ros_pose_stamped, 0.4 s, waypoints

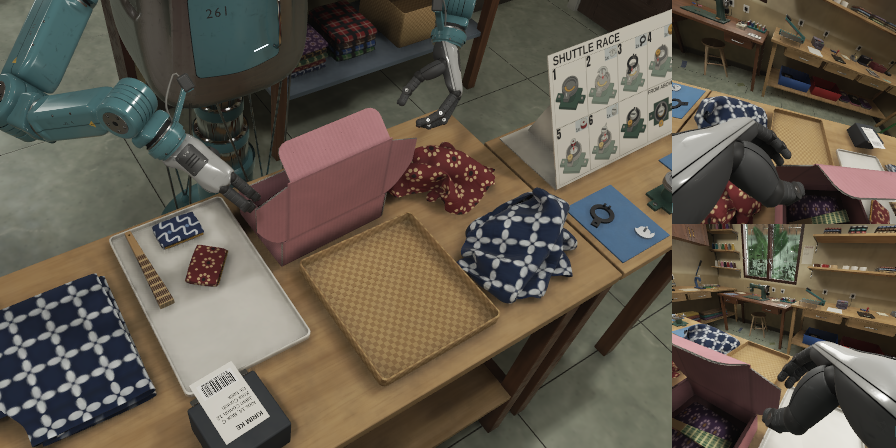R 527 -187 233, -4 57 -82, 99 10 2, 42, tips 15 18 124, 21 75 125, 4 75 125. L 518 170 253, -2 -83 -56, -88 -25 40, 36, tips 15 -21 125, 21 -72 126, 4 -72 125. Base. Camera 1192 -489 1012, -51 39 -76, 53 84 7
right_pose: {position: {x: 0.5270, y: -0.1875, z: 0.2328}, orientation: {x: -0.639, y: -0.709, z: -0.207, w: 0.214}}
right_gripper: {position: 0.0417}
right_thumb: {thumb_x: 0.0151, thumb_y: 0.0182, thumb_z: 0.1239}
right_index: {index_x: 0.0211, index_y: 0.0750, index_z: 0.1252}
right_middle: {middle_x: 0.0044, middle_y: 0.0748, middle_z: 0.1249}
left_pose: {position: {x: 0.5180, y: 0.1703, z: 0.2532}, orientation: {x: 0.753, y: -0.460, z: 0.236, w: 0.407}}
left_gripper: {position: 0.0362}
left_thumb: {thumb_x: 0.0151, thumb_y: -0.0211, thumb_z: 0.1246}
left_index: {index_x: 0.0211, index_y: -0.0721, index_z: 0.1256}
left_middle: {middle_x: 0.0042, middle_y: -0.0724, middle_z: 0.1253}
base: {forward: 0.0000, left: 0.0000, turn_left: 0.000}

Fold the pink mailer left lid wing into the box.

right_pose: {position: {x: 0.5607, y: -0.1949, z: 0.2351}, orientation: {x: -0.620, y: -0.706, z: -0.222, w: 0.259}}
right_gripper: {position: 0.0419}
right_thumb: {thumb_x: 0.0152, thumb_y: 0.0181, thumb_z: 0.1239}
right_index: {index_x: 0.0210, index_y: 0.0746, index_z: 0.1251}
right_middle: {middle_x: 0.0044, middle_y: 0.0749, middle_z: 0.1248}
left_pose: {position: {x: 0.5331, y: 0.1855, z: 0.2405}, orientation: {x: 0.693, y: -0.618, z: 0.239, w: 0.285}}
left_gripper: {position: 0.0361}
left_thumb: {thumb_x: 0.0150, thumb_y: -0.0214, thumb_z: 0.1246}
left_index: {index_x: 0.0209, index_y: -0.0727, index_z: 0.1257}
left_middle: {middle_x: 0.0042, middle_y: -0.0719, middle_z: 0.1249}
base: {forward: 0.0000, left: -0.0001, turn_left: 0.000}
